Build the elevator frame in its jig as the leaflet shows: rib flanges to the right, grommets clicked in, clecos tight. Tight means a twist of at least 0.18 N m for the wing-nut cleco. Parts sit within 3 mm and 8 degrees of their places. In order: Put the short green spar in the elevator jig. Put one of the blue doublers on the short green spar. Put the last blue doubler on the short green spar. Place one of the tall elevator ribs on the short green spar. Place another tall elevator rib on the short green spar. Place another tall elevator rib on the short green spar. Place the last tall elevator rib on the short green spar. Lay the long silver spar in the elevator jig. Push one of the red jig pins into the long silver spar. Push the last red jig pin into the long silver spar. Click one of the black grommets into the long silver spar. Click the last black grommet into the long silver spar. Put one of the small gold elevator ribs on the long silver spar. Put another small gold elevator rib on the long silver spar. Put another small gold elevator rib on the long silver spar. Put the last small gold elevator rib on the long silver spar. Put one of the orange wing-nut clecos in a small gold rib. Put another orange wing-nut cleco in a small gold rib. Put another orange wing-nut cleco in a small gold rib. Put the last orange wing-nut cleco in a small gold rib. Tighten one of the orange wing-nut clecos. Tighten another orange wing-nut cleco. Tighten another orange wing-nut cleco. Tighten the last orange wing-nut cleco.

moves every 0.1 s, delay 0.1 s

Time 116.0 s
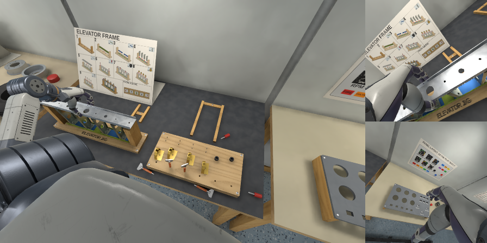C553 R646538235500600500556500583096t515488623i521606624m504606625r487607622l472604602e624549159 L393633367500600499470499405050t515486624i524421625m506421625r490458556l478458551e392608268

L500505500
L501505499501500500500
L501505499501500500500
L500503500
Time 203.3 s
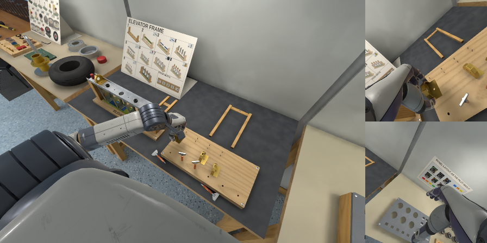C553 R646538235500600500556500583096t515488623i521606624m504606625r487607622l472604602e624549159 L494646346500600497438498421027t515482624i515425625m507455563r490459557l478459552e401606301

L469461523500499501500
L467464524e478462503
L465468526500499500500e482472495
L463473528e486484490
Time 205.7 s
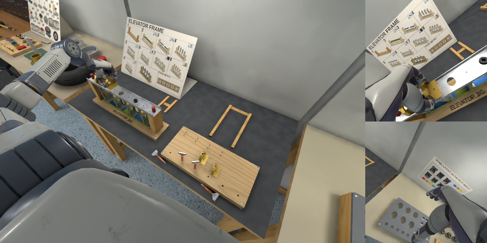C553 R646538235500600500556500583096t515488623i521606624m504606625r487607622l472604602e624549159 L411628408499600496444496417027t515482624i515425625m507455563r490457556l478458551e389579310

L502501501495500503500
L502502502494499504500
L501504502494499503500
L501504501
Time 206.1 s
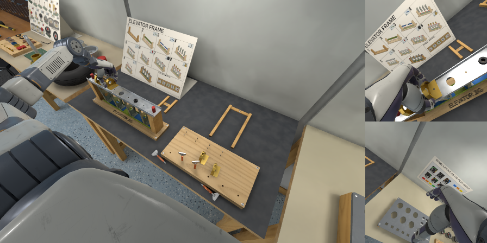C553 R646538235500600500556500583096t515488623i521606624m504606625r487607622l472604602e624549159 L411629408496599490445490417027t515482624i515425625m507455563r490457556l478458551e391576313

L501502501501499499500
L500502500503500498500
L499502499504500497500e495500494
L500502499504500497500
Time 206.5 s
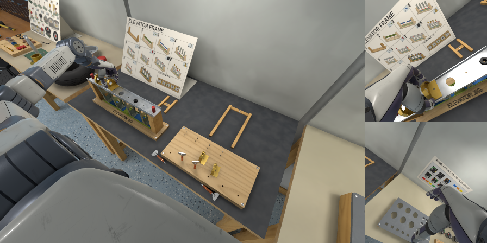C553 R646538235500600500556500583096t515488623i521606624m504606625r487607622l472604602e624549159 L411630408496599490445489417027t514482624i515425625m507455563r490457556l478458551e391576314

L500501499504500497500t502488498
L499502499503500498500
L499504499502500499500
L499505499
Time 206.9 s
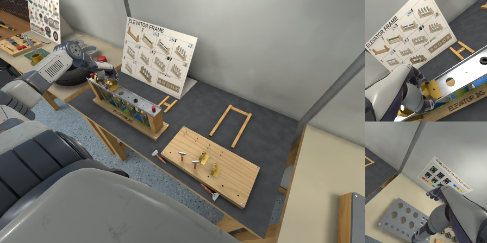C553 R646538235500600500556500583096t515488623i521606624m504606625r487607622l472604602e624549159 L411631408500600495445496417027t515483624i515425625m507455563r490457556l478458551e390578311

L499506499501500499500
L499505499
hold
L499504499
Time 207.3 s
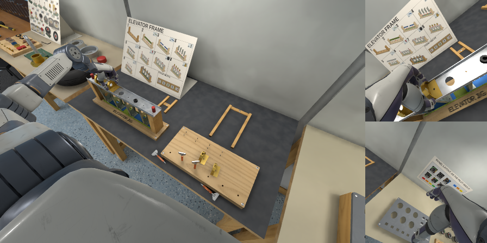C553 R646538235500600500556500583096t515488623i521606624m504606625r487607622l472604602e624549159 L411632408502600497445498416027t516482624i515425625m507455563r490457556l478458551e389579310

hold
L500501501500500500500
L500501500499500501500
hold
hold
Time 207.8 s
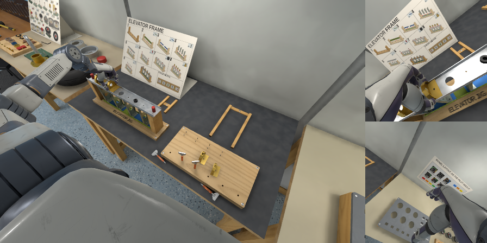C553 R646538235500600500556500583096t515488623i521606624m504606625r487607622l472604602e624549159 L411632408502600497445499416027t516483624i515425625m507455563r490457556l478458551e389579310

L500501500
hold
Lt500490499i501510499
Lt500496500i500504500
Lt500501500i500499500
Lt500503500i500497500
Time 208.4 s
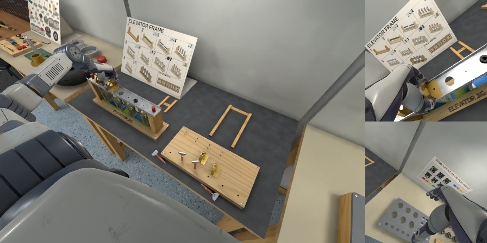C553 R646538235500600500556500583096t515488623i521606624m504606625r487607622l472604602e624549159 L411632408501600497445498416028t515483624i515425625m507455563r490457556l478458551e389579310

Lt500504500i500495500
hold
hold
hold
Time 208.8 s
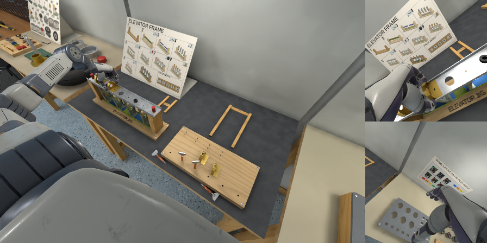C553 R646538235500600500556500583096t515488623i521606624m504606625r487607622l472604602e624549159 L411632408501600496445498416034t515487624i514420626m507455563r490457556l478458551e389579310

hold
Lm500501503r500502502l500501502
Lm500501507r500501504l500501503
Lm500502507r500502507l501502506
Lm500500506l500501504
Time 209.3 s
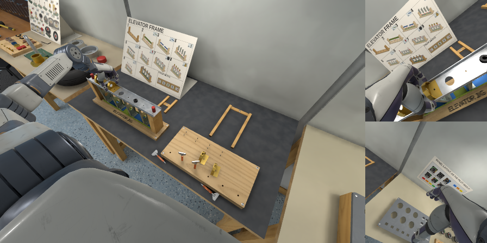C553 R646538235500600500556500583096t515488623i521606624m504606625r487607622l472604602e624549159 L411632408501600496445497416034t515488624i514420626m507457569r490459560l478459554e389579310

L500499500m500500505r500500504l500500503
L502490498r500500502l500500502
L507480496r500500502
L521483487500499500500r500500502
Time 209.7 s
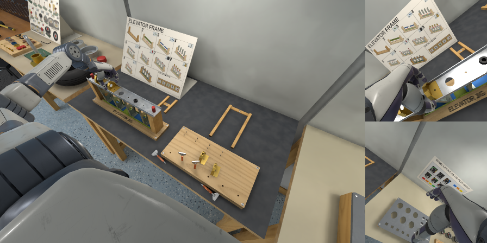C553 R646538235500600500556500583096t515488623i521606624m504606625r487607622l472604602e624549159 L412629407501600497445498416034t515488624i514420626m507457574r490459564l478460558e389579309

L536492477500498500500t500501500i501498500r500500502l501500501
L544498470500497501500r500501501
L547498469r500501501
L548499470500498500500l500501501
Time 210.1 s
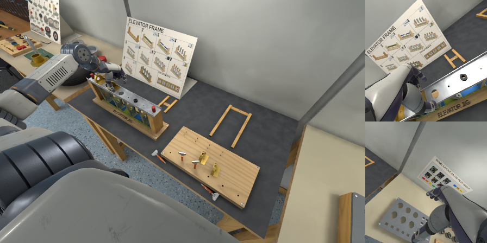C553 R646538235500600500556500583096t515488623i521606624m504606625r487607622l472604602e624549159 L427626397500600497448497415036t515488624i515418626m507457574r490460566l479460559e386580303

L548498470500498500500
L547498469500498500500e498500496
L547498469500498499500
L548497470500498499500
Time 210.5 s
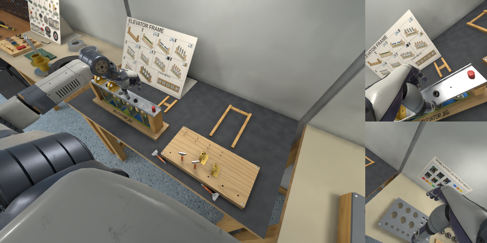C553 R646538235500600500556500583096t515488623i521606624m504606625r487607622l472604602e624549159 L447625384500600498450498413036t515489624i515418626m507457574r490460566l479461560e385582300

L548497470500498500500
L547497470
L547498470499498500500e507479525
L545499470e511483527
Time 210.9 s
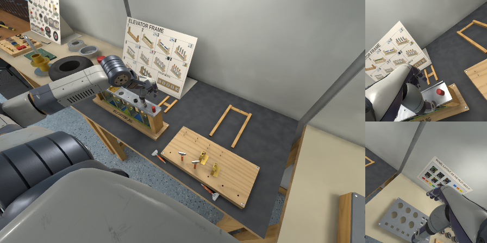C553 R646538235500600500556500583096t515488623i521606624m504606625r487607622l472604602e624549159 L468624372499600498453498412036t515489624i515418626m507457574r490460566l479461560e386580304

L542501470500498500500e518512520
L541505470e527541513
L543508468
L544511466500499500500
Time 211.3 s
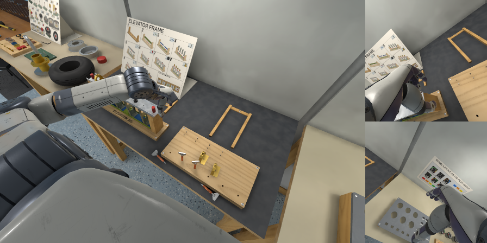C553 R646538235500600500556500583096t515488623i521606624m504606625r487607622l472604602e624549159 L486625359499600498455498411036t515489624i515418626m507457574r490460566l479461560e394584313

L543513465
L542516464
L539519464
L538522463
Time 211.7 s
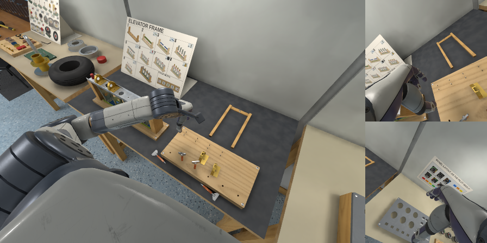C553 R646538235500600500556500583096t515488623i521606624m504606625r487607622l472604602e624549159 L504631344499600498456498410036t515489624i515418626m507457574r490460566l479461560e411604316

L536524464500499500500
L534525465
L534527464
L532527465
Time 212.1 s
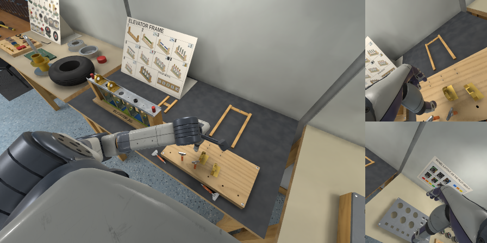C553 R646538235500600500556500583096t515488623i521606624m504606625r487607622l472604602e624549159 L520641328499600498457498410036t515489624i515418626m507457574r490460566l479461560e429619311

L530526467
L525522472
L519516479
L512510488
